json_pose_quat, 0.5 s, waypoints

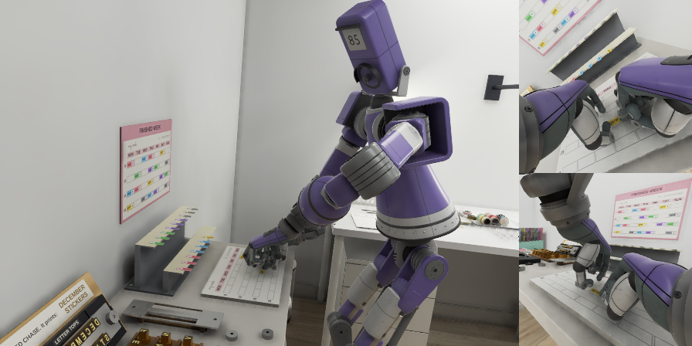R 406 153 20, 35 60 -72, 87 8 49, 0, tips 21 44 80, 17 46 124, 6 43 74, -10 40 66. L 422 187 22, 6 3 -100, -99 14 -5, 10, tips 17 -29 107, 18 -65 108, 6 -44 74, -10 -40 66. Base. Camera 520 1203 519, -7 -98 -21, -100 6 8
{"right": {"position": [0.406, 0.153, 0.020], "rotation": [0.048, -0.564, -0.735, -0.373], "gripper": 0.000, "thumb": [0.021, 0.044, 0.080], "index": [0.017, 0.046, 0.124], "middle": [0.006, 0.043, 0.074], "ring": [-0.010, 0.040, 0.066]}, "left": {"position": [0.422, 0.187, 0.022], "rotation": [0.032, -0.657, 0.753, -0.008], "gripper": 0.010, "thumb": [0.017, -0.029, 0.107], "index": [0.018, -0.065, 0.108], "middle": [0.006, -0.044, 0.074], "ring": [-0.010, -0.040, 0.066]}, "base": [0.000, 0.000, 0.000]}

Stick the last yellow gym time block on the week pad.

{"right": {"position": [0.406, 0.156, 0.029], "rotation": [0.053, -0.564, -0.735, -0.373], "index": [0.018, 0.047, 0.124]}, "left": {"position": [0.489, 0.140, 0.067], "rotation": [0.031, -0.873, 0.487, -0.006], "thumb": [0.017, -0.028, 0.106], "index": [0.017, -0.064, 0.107]}, "base": [-0.001, 0.000, 0.000]}
